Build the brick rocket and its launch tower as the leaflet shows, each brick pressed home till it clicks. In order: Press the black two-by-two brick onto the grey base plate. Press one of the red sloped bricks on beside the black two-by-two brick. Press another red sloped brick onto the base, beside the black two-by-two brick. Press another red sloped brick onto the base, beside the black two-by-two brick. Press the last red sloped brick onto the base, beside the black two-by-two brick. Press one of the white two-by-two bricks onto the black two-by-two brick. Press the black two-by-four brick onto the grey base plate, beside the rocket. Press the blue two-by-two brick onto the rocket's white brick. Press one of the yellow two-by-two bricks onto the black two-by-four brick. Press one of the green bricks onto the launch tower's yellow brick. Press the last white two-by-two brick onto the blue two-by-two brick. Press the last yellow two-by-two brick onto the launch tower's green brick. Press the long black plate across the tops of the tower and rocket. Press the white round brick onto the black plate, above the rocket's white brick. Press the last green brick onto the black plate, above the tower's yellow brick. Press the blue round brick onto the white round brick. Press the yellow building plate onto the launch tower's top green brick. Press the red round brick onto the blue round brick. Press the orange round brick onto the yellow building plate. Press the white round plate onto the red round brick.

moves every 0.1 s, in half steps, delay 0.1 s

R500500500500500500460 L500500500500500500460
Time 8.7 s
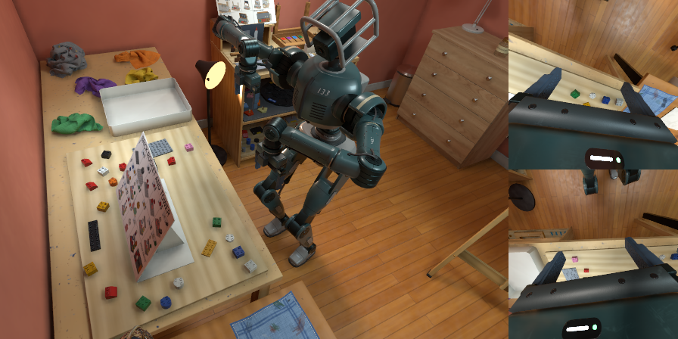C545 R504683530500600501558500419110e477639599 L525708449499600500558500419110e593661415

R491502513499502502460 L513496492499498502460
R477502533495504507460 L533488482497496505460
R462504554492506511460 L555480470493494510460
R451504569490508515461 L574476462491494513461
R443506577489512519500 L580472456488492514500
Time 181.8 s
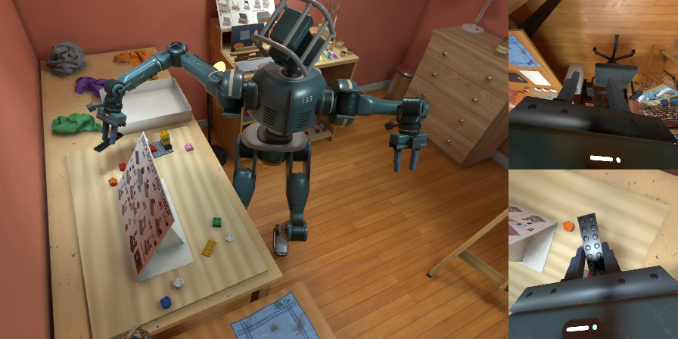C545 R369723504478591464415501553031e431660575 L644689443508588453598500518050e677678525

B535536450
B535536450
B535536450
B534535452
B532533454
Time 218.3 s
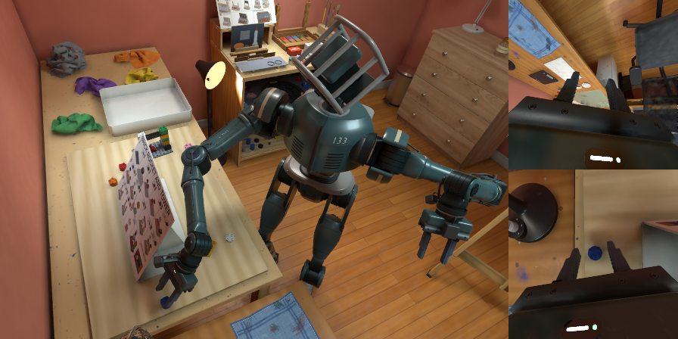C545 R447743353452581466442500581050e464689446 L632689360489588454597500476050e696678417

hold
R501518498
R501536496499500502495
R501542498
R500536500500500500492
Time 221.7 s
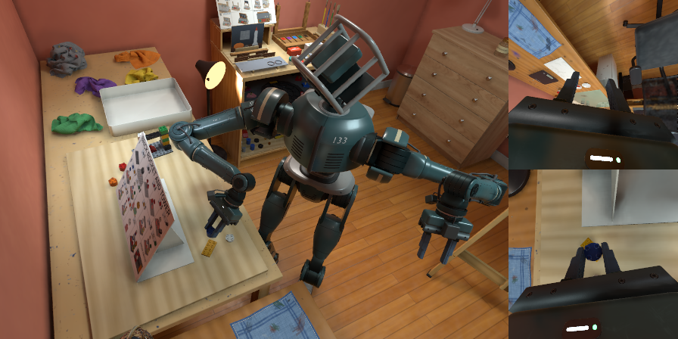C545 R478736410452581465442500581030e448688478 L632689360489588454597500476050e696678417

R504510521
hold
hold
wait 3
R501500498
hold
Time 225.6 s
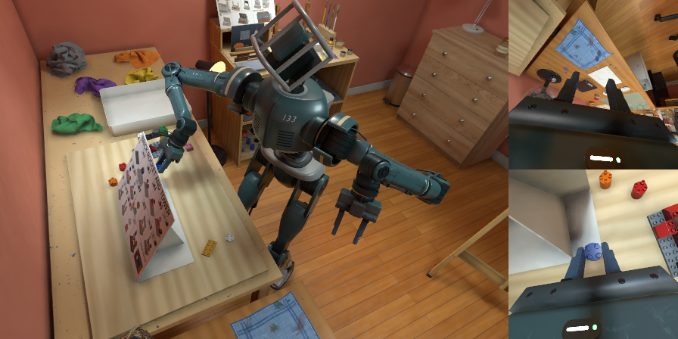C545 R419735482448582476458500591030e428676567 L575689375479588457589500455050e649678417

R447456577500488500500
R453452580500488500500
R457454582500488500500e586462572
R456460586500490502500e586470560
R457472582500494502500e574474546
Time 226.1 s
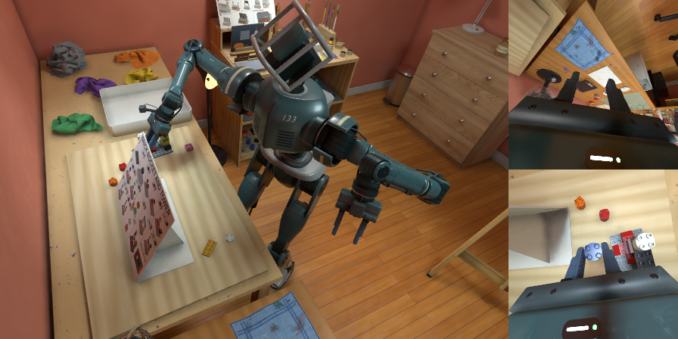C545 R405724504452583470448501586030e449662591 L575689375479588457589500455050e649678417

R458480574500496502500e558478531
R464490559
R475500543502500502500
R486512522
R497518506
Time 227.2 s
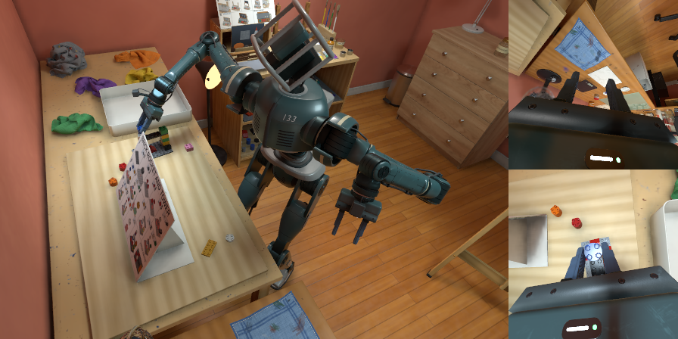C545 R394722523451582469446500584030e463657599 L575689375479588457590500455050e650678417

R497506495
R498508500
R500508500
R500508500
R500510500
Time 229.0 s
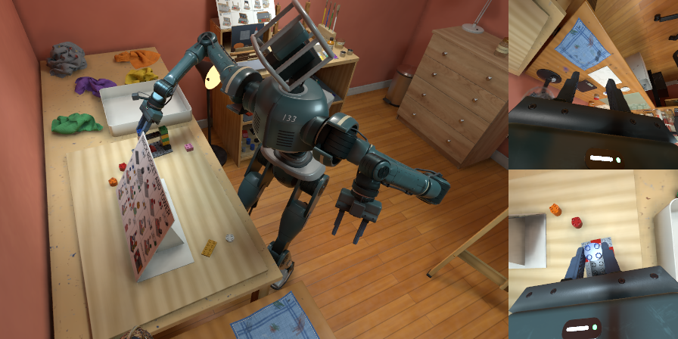C545 R394725522452582468445500584030e461658598 L575689375479588457590500455050e649678417

R500498500
hold
hold
hold
R502498500500500500513
R500494500
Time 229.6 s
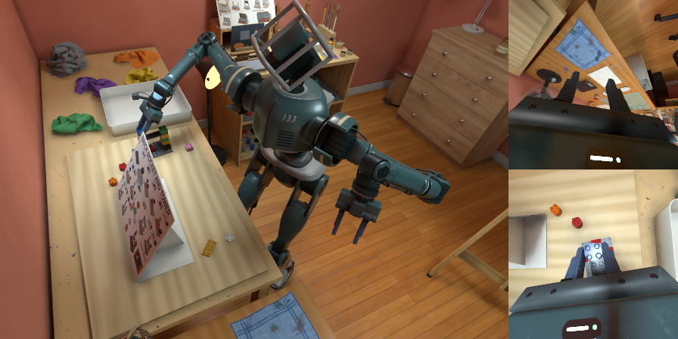C545 R394725522452581468445500584030e461658598 L575689375479588457590500455050e649678417

R500472500
R503454496505500497507
R515462472514498490500
R527478442523496483500
R543486422523492483500
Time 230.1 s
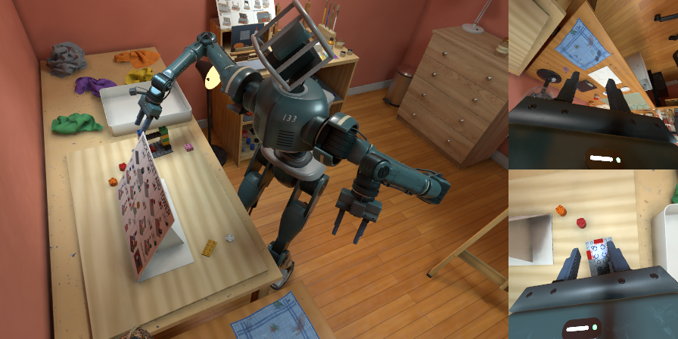C545 R396717517456586473444497583049e459657598 L575689375479588457590500455050e649678417

R556488414518490487500
R565488411516490488500
R567490411514490488500
R568492414510490489500
R572490416509488491500
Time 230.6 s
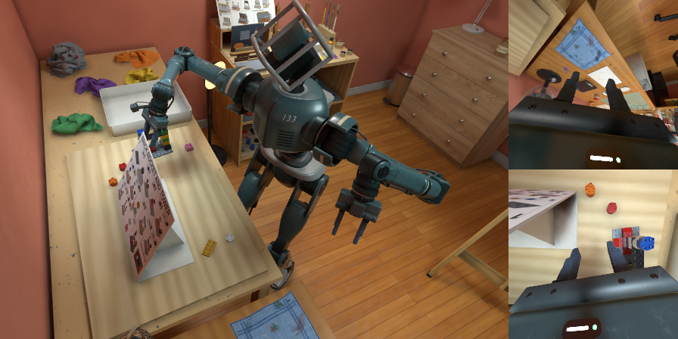C545 R412714494469594484436491577049e436667580 L575689375479588457590500455050e650678417

R576492419509488491500e440534393
R576494419507488491500
R577496419507488491500
R577498421507488491500
R577500421507488491500e480504381
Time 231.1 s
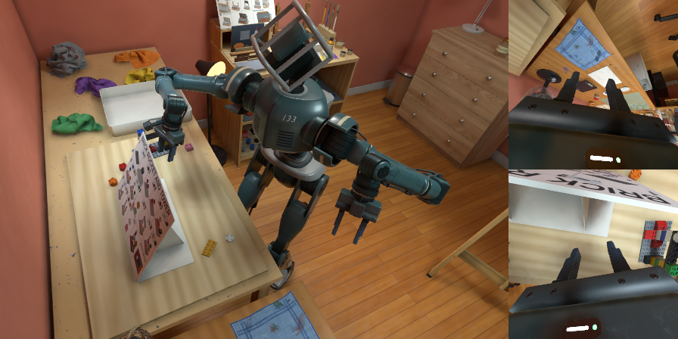C545 R433712472478597489427491568049e421676550 L575689375479588457590500455050e649678417

R579504419506488491500e490480385
R577506419505486493500e500474387
R575510421505486493500e509476390
R574516418506486491500e516478395
R572522418506486491500
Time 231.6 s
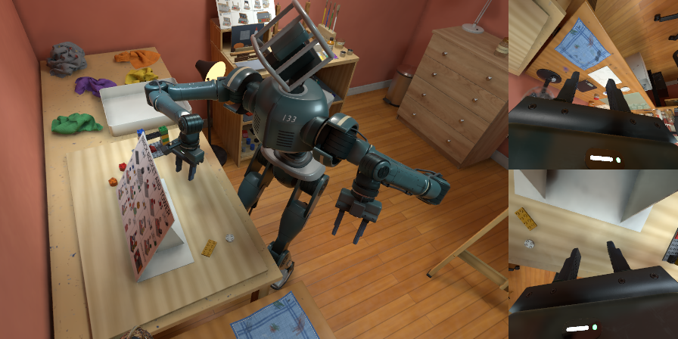C545 R454714450486599493419493558049e420673518 L575689375479588457590500455050e649678416

R568528417505486493500
R562534415505486493500
R556542414503484492500
R548550414503484492500
R537560417503486492500
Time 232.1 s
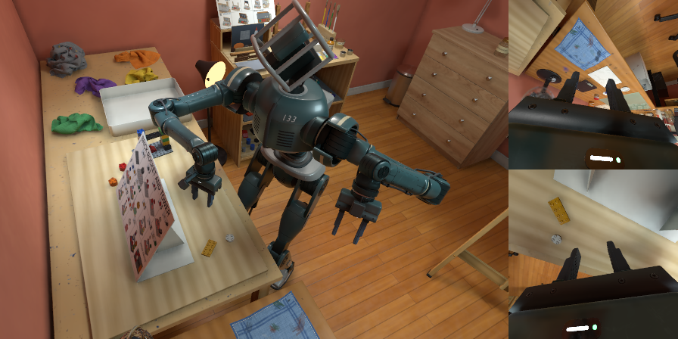C545 R469722429493600497412495548049e429675491 L575689375479588457590500455050e649678417

R527566419503486494500
R516570426501486494500
R506568434501488496500
R502556450499492496500
R502540464499494496500
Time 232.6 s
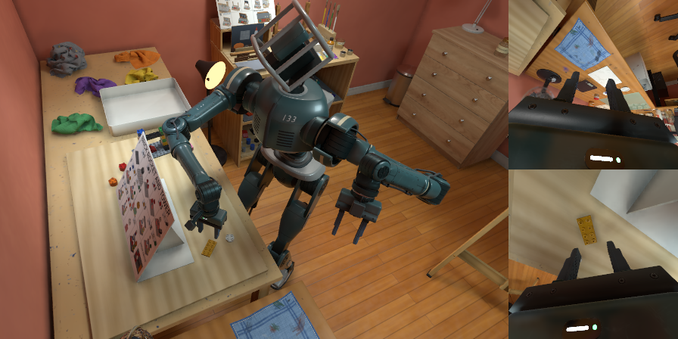C545 R477740407499600501406498535049e443682475 L575689375479588457590500455050e649678416

R499524482
hold
hold
hold
hold
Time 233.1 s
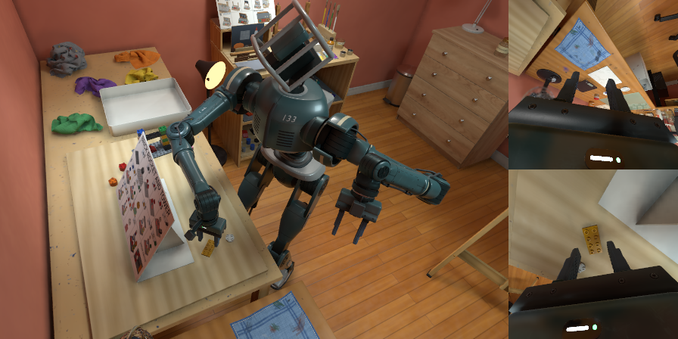C545 R477745404500600500406500533049e447685472 L575689375479588457590500455050e649678417

hold
hold
R500502500
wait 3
R502522500
R504542501500502500496
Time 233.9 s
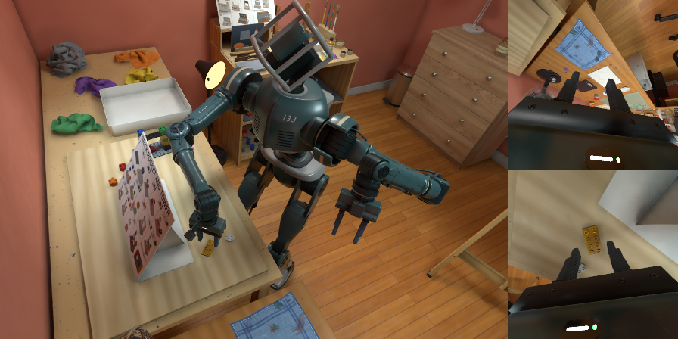C545 R477745403500600500406500534049e447685472 L575689375479588457590500455050e649678417

R504546501
R500538500500500500497
R498526500
R500512500
R500504500
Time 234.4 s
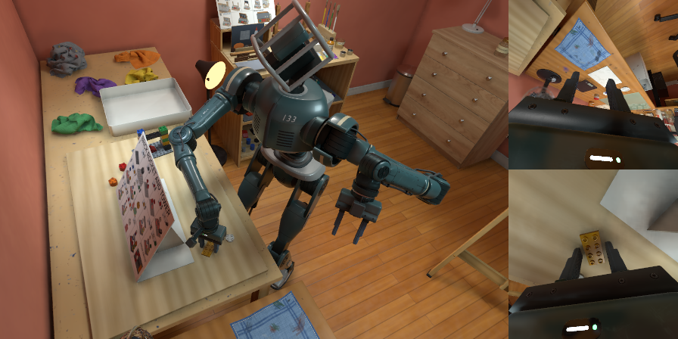C545 R477755404500600500406500534043e449690472 L575689375479588457590500455050e649678417

R500502500
R500502500500500500460
R500500500500500500460
R502500500500500500465
hold
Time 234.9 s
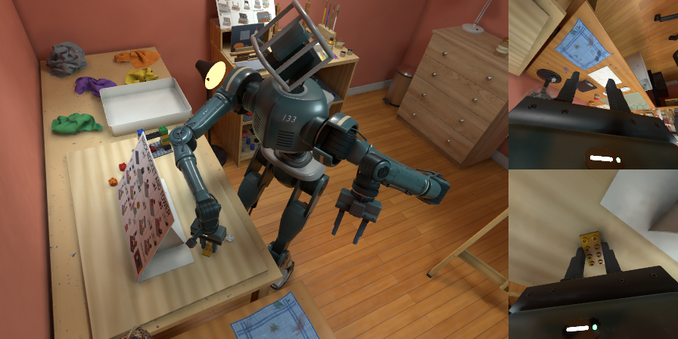C545 R477755404500600500406500534031e449690472 L575689375479588457590500455050e649678417

R500500500
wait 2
R499474506502498500500
R498448516504492501500
R493426533504488503500
R488418553506486501500
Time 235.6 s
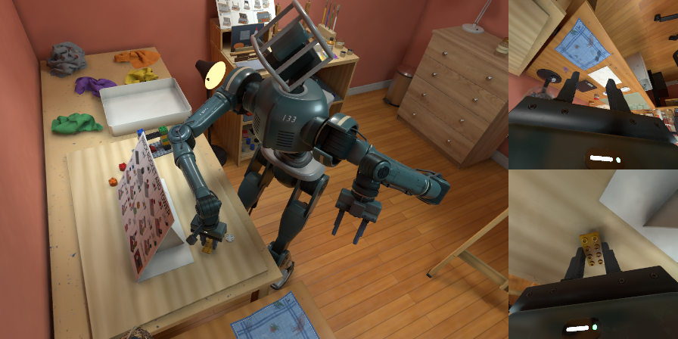C545 R477750405500600501405499531031e447687473 L575689375479588457590500455050e649678417

R482416564506484501500
R479418568504482501500
R474426573504480499500
R467434580504480499500
R458448585504478499500
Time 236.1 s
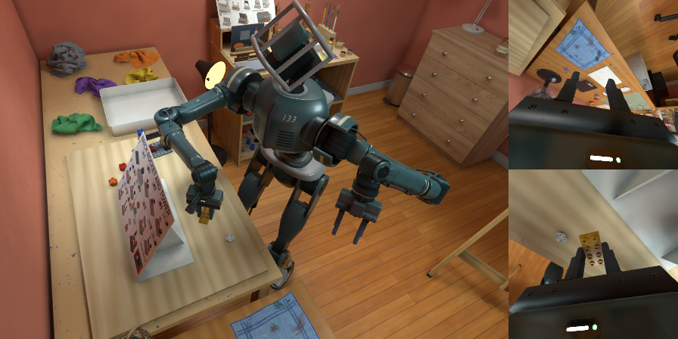C545 R472728422498600504401498516031e434677484 L575689375479588457589500455050e649678417

R452462590504478499500
R447478593504478499500
R447488593502478500500
R445498593502480500500
R445504595502480498500
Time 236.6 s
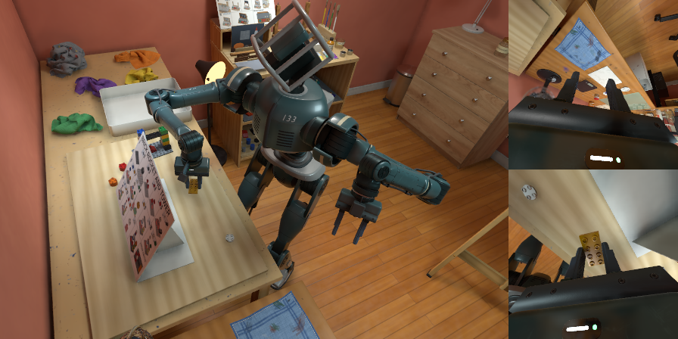C545 R459719446498600505400498496031e422673507 L575689375479588457589500455050e649678417

R445508595500482498500
R447510595500482498500
R449510595500484498500
R451510594500484498500
R451510595500484500500
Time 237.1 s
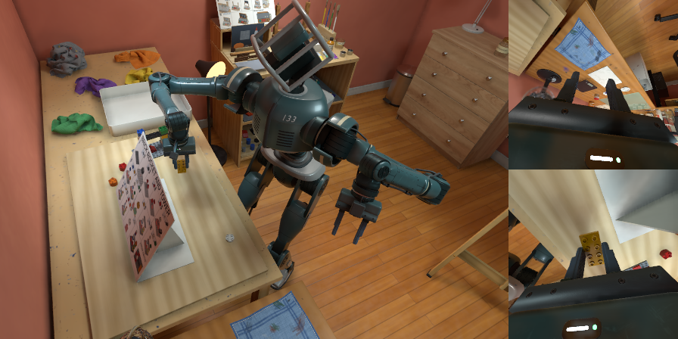C545 R444721472499600505402500479031e419674539 L575689375479588457589500455050e649678417

R451508595500486500500
R453506596500486500500
R452502598500486498500
R454502598498486498500
R454500598498488500500
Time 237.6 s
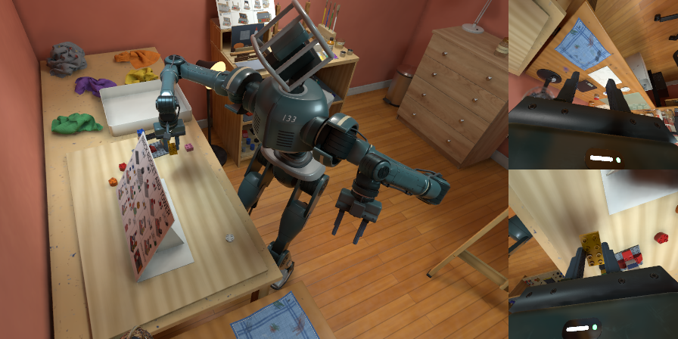C545 R431722498499600504406501465031e430670571 L575689375479588457589500455050e649678417

R456498598500486500500
R459498597500486500500e570484568
R461498591498486500500e570494560
R465496584496486499500
R473498567498486498500
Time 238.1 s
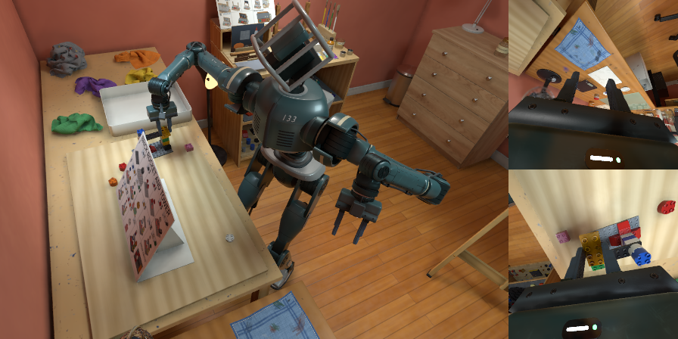C545 R420722524500600502412500453031e450665592 L575689375479588457589500455050e649678417

R481504546498488498500
R490512523498492500500
R497518506
R500512500
hold
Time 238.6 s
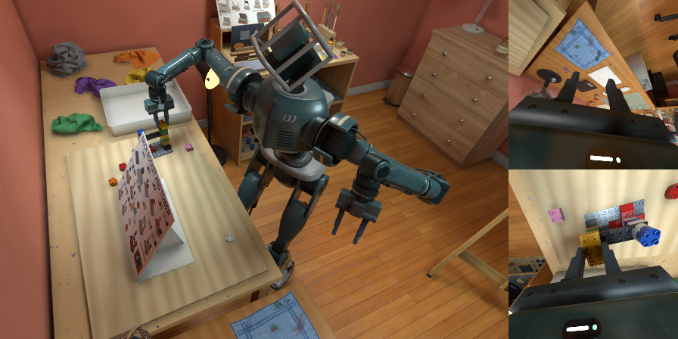C545 R415724535501600499416500446031e457664597 L575689375479588457590500455050e649678417

hold
hold
R500504500502500500500
R498506500
R498508500
R500508500
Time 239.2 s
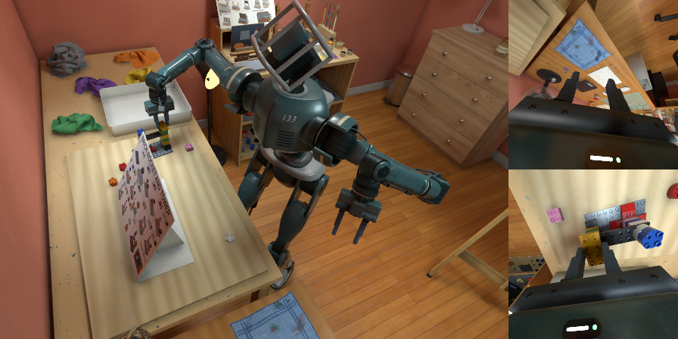C545 R415725535501600500416501446031e457664597 L575689375479588457590500455050e649678417

R500508500500498500500
R500508500
R500510500
R500512500
R502516500
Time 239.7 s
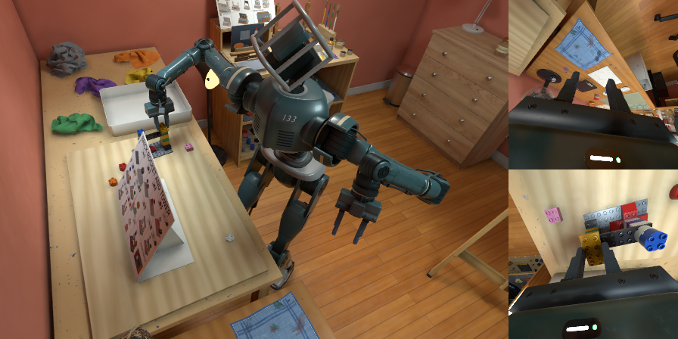C545 R415727535501600500416501445031e457664597 L575689375479588457590500455050e649678417

R502518500500500498500
hold
hold
R502508500
R502502500
hold
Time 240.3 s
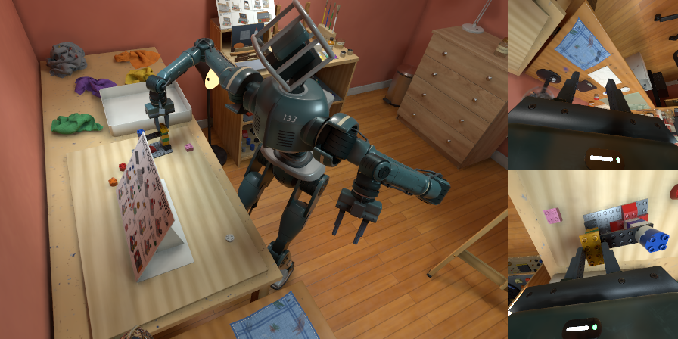C545 R415728535500600500416500445031e456664597 L575689375479588457590500455050e649678417

R500500500
R500500500500500500500
hold
R500500500500500500512
hold
hold
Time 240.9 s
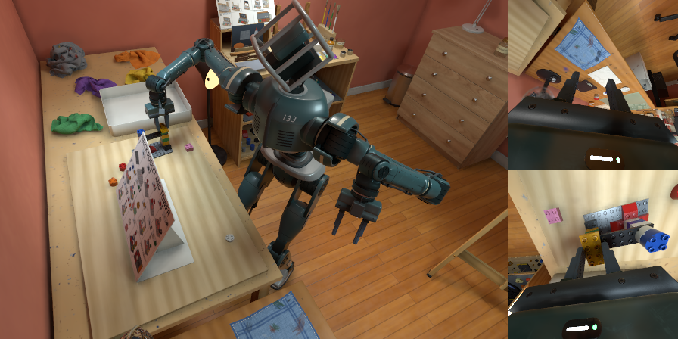C545 R415728535501600500416501445035e456664597 L575689375479588457590500455050e649678417

hold
R500496500
R500476500
R497456493500500500507
R481452469496502499500
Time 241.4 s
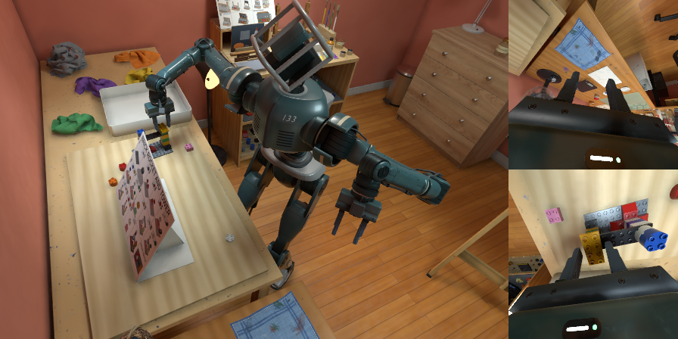C545 R415726535501600500416501445043e457664597 L575689375479588457590500455050e649678417

R461462441494504497500
R447478425496506497500
R443492422496504497500
R441506424496504499500
R438520428498504500500
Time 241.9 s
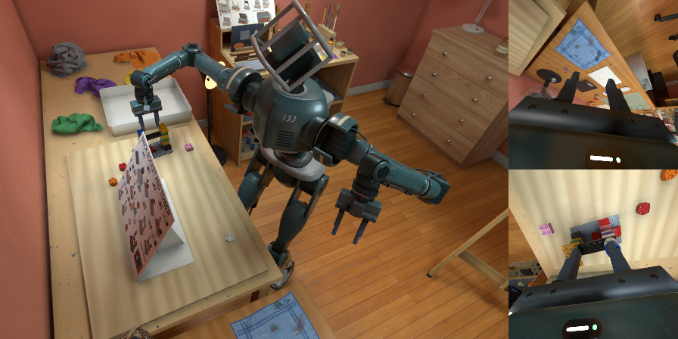C545 R405717520502600497415501448050e442666586 L575689375479588457590500455050e649678417

R439540438
R440556446500502502500
R440568456
R443572465502500502500e468516444
R446570471503498505500
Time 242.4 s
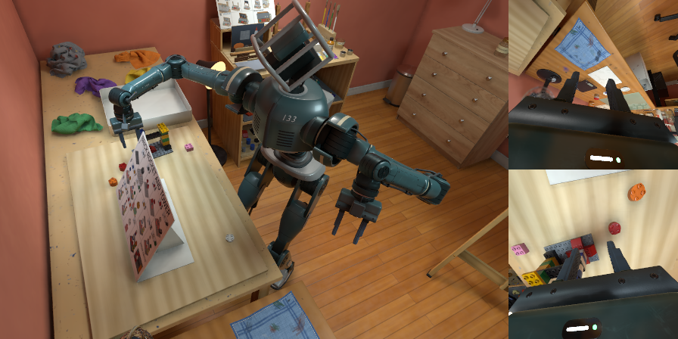C545 R388729503503600496413501450050e428672568 L575689375479588457590500455050e649678417

R449558474503498505500
R461546480503496505500
R472534485503494505500
R487518492
R496506497
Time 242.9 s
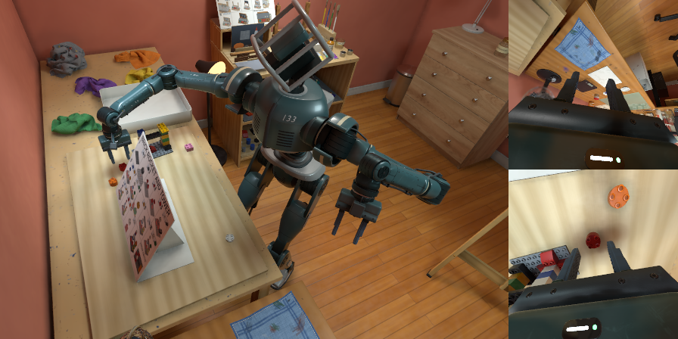C545 R377744497501600499415500448050e423676555 L575689375479588457590500455050e649678417

hold
hold
R504518503502502500500
R507534505502502500495
R508540503
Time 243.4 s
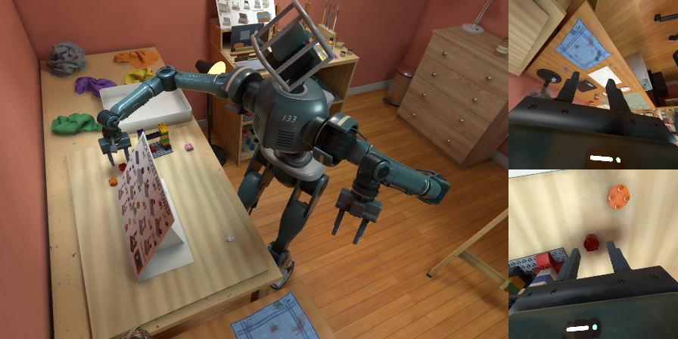C545 R377747497500600501415500448050e423677554 L575689375479588457590500455050e649678417

R502536502500502500494
R500526500
R500514500
hold
hold
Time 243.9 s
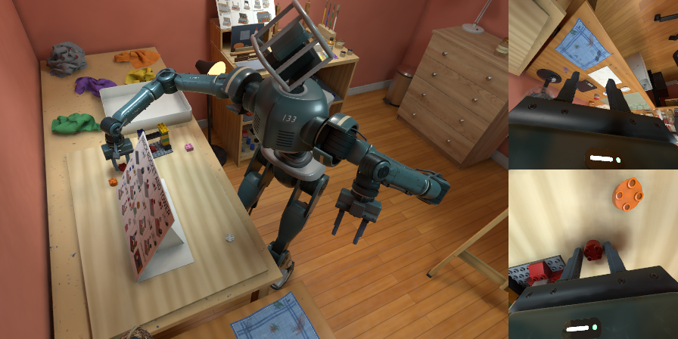C545 R377754497500600501414500449041e423679553 L575689375479588457590500455050e649678417

R500500500500500500460
hold
hold
hold
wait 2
R502476502
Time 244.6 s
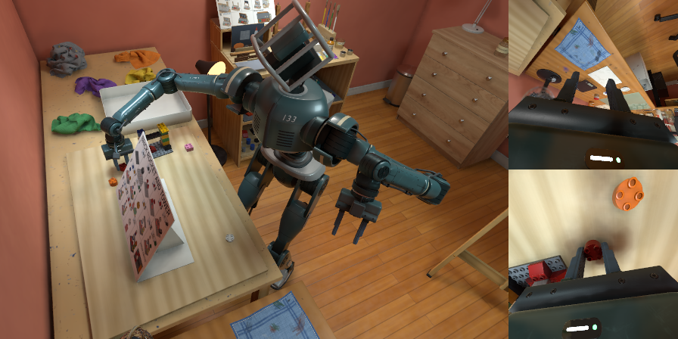C545 R377754497500600501414500449030e423679553 L575689375479588457590500455050e649678417

R503452505
R508430511
R513418518
R518412525500498500500
R522412530
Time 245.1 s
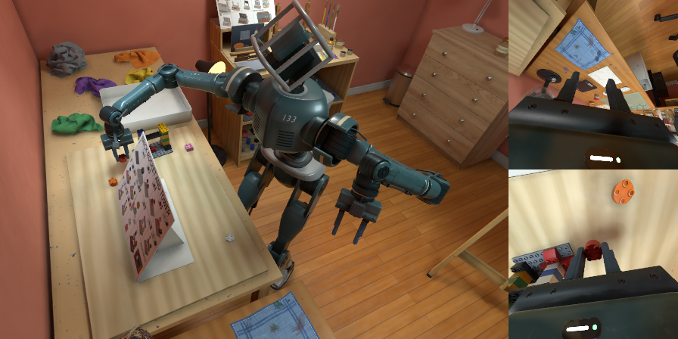C545 R379740500500600500414500449030e424675559 L575689375479588457590500455050e649678417

R525414532500498498500
R527416537500498498500
R531424545500498498500
R536438552
R540468557
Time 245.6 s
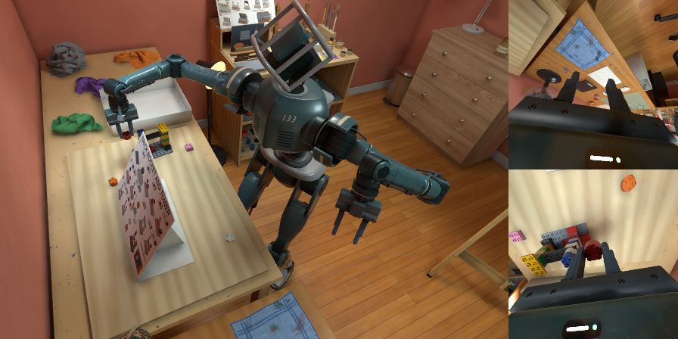C545 R386717509500600500415500447030e430670570 L575689375479588457590500455050e649678417

R540498557500498500500
R531518545
R520524527
R508526511500500498500
R502522502
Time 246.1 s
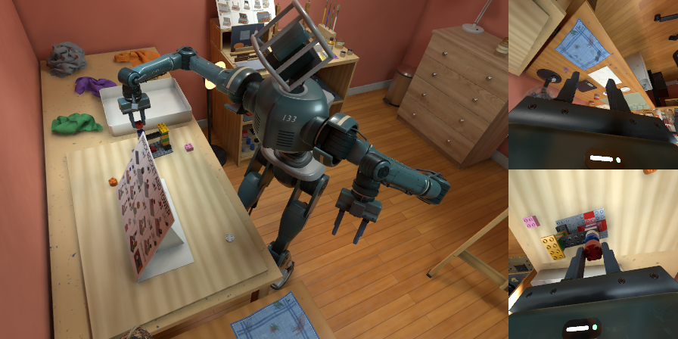C545 R395716522500600500416500446030e439667583 L575689375479588457590500455050e649678417

R500514500
hold
R500500500
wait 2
R498502500
R496504499
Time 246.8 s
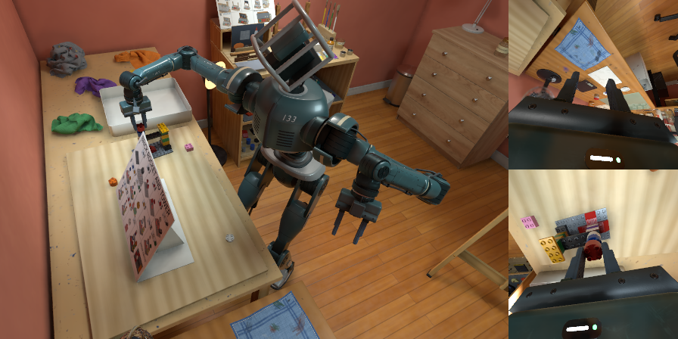C545 R395719522500600500416500446030e439667583 L575689375479588457590500455050e649678417

R498506500
R500508500
R500508500
R500508500
R500510500
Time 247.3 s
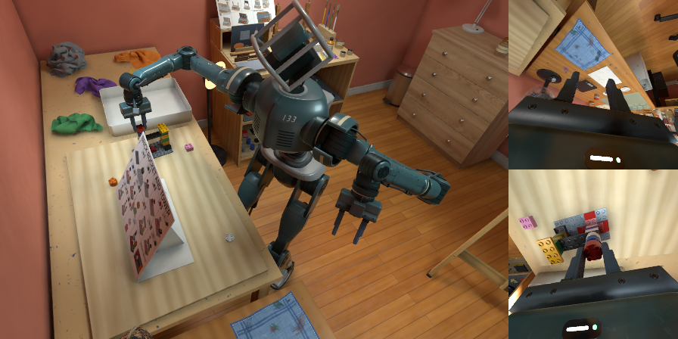C545 R395720522500600500416500446030e439667583 L575689375479588457590500455050e649678417

R500512500
R502516500502500498500
R502520502
hold
hold
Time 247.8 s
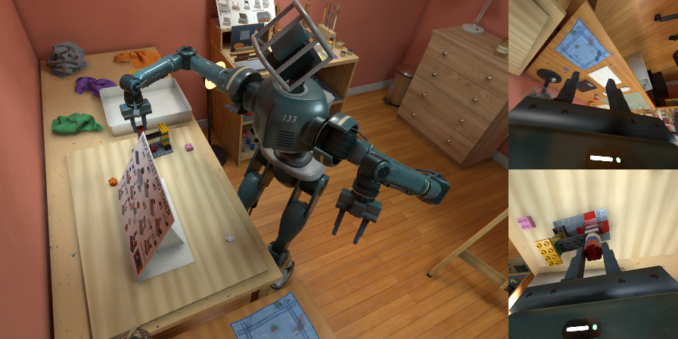C545 R395722522500600501416501446030e439667583 L575689375479588457590500455050e649678417

R502508500
R500504500
R500502500
R500502500500500500500
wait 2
R500500500500500500513
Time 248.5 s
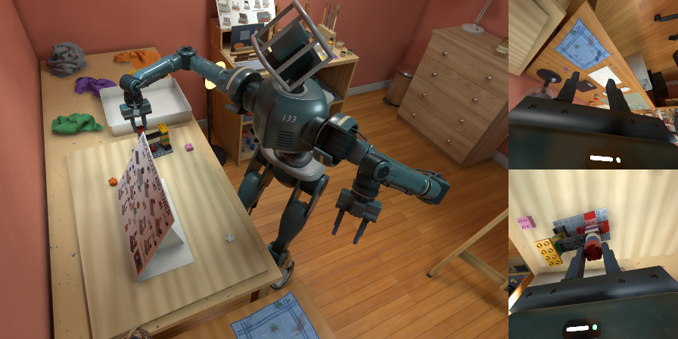C545 R395722522500600501416501446030e439667583 L575689375479588457590500455050e649678417

R500496500
R500474500
R501452494500498500508
R498450463496492497500
R495464430495486495500
